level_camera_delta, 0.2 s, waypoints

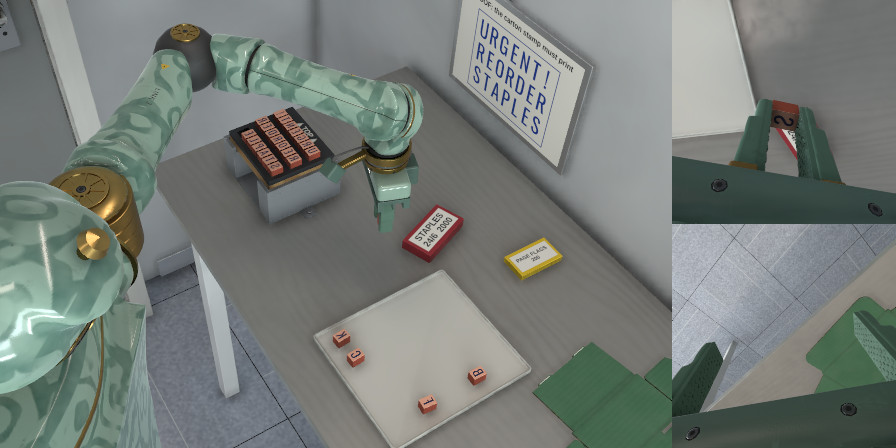R 106 804 144, 0 100 0, 2 0 100, 110. L 76 929 838, 1 100 -1, -18 1 98, 21. Base. Camera 1066, 0 75 66, 100 0 0

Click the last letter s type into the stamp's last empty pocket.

R500500500500500500500 L452496549500533501479 B500500500
